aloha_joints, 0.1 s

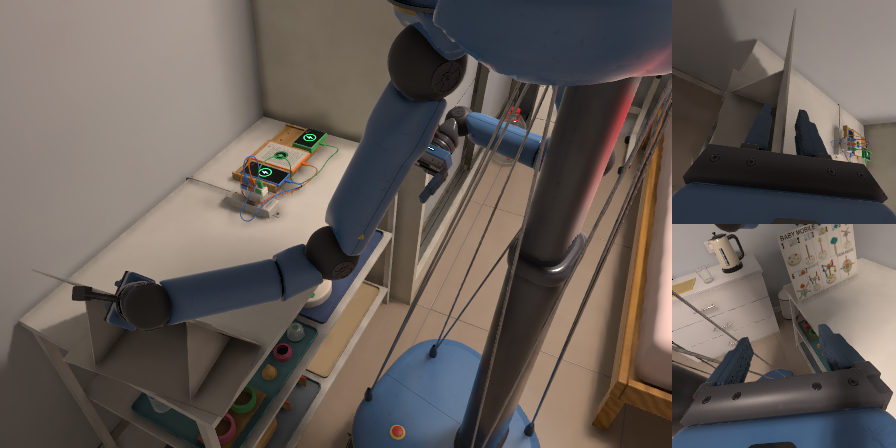R joints 2 -35 125 66 -89 91, 233 -18 265, 6 91 -41, 100 -6 0, 92. L joints 63 19 78 51 -78 147, 478 617 258, 81 -9 -58, 27 -82 50, 35. Torso joints 828. Base. Camera -293 862 1054, 48 -57 -67, -77 -64 -1
[1.094, 0.336, 1.369, 0.893, -1.358, 2.558, 0.37, 0.038, -0.609, 2.180, 1.150, -1.549, 1.581, 0.98, 0.828, 0.000, 0.000, 0.000]

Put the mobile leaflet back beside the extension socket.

[1.095, 0.335, 1.370, 0.893, -1.359, 2.558, 0.00, 0.039, -0.609, 2.180, 1.150, -1.549, 1.581, 0.98, 0.828, 0.000, 0.000, 0.000]
